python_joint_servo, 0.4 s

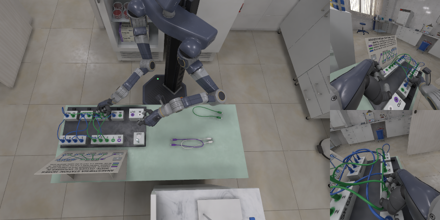R joints -56 43 45 68 -62 -58 103, 649 -12 819, 61 32 -72, 41 -91 -6, 2, tips 18 34 106, 18 58 109, 7 45 63, -10 43 56, -22 42 51. L joints 82 67 -75 110 82 -52 53, 506 232 1000, 20 -74 -64, -97 -26 0, 13, tips 17 -27 106, 17 -67 108, 7 -43 74, -10 -41 66, -22 -39 59. Torso joints 512. Base. Camera 676 531 1963, -29 -21 -93, -68 73 4
right.servo_j([-0.970, 0.743, 0.786, 1.179, -1.079, -1.005, 1.804])
right.gripper.move(0.002)
right.move_thumb(0.018, 0.034, 0.106)
right.move_index(0.018, 0.058, 0.109)
right.move_middle(0.007, 0.045, 0.063)
right.move_ring(-0.010, 0.043, 0.056)
right.move_little(-0.022, 0.042, 0.051)
left.servo_j([1.430, 1.172, -1.312, 1.922, 1.423, -0.914, 0.925])
left.gripper.move(0.013)
left.move_thumb(0.017, -0.027, 0.106)
left.move_index(0.017, -0.067, 0.108)
left.move_middle(0.007, -0.043, 0.074)
left.move_ring(-0.010, -0.041, 0.066)
left.move_little(-0.022, -0.039, 0.059)
torso.move(0.512)
base.move(0.000, 0.000, 0.000)

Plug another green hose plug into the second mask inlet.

right.servo_j([-0.974, 0.738, 0.785, 1.164, -1.084, -1.004, 1.821])
right.gripper.move(0.000)
right.move_thumb(0.020, 0.052, 0.096)
right.move_index(0.023, 0.039, 0.096)
right.move_ring(-0.011, 0.043, 0.056)
right.move_little(-0.021, 0.041, 0.051)
left.servo_j([1.430, 1.173, -1.311, 1.921, 1.424, -0.914, 0.924])
left.move_middle(0.007, -0.043, 0.073)
left.move_little(-0.021, -0.039, 0.059)
